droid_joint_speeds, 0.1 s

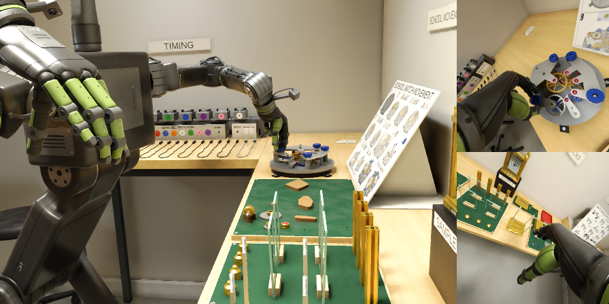R joints -18 79 60 116 86 -97 16, 349 -457 254, 0 0 -100, 100 0 0, 96, tips 15 -12 123, 21 106 124, 4 106 125, -13 107 122, -28 104 102. L joints 97 83 -105 127 56 -105 125, 353 444 67, 1 -1 -100, -12 -99 0, 25, tips 15 -27 125, 24 -66 125, 7 -67 125, -10 -40 66, -22 -39 60. Torso joints 430. Base. Camera 683 -835 344, -36 91 -21, 93 35 -5

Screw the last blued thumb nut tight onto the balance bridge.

[-0.01, -0.03, -0.01, 0.02, -0.02, 0.02, -0.01, 0.00, 0.000, 0.000, 0.000, 0.000, 0.000, 0.000, 0.000, 0.000, 0.000, 0.000, 0.000, 0.000, 0.000, 0.000, 0.000, 0.01, -0.50, -0.06, -0.77, 0.98, -0.48, 1.64, 0.75, 0.000, 0.000, 0.000, 0.000, 0.000, 0.000, 0.000, 0.000, 0.000, 0.000, 0.000, 0.000, 0.000, 0.000, 0.000, 0.014, 0.000, 0.000, 0.00]
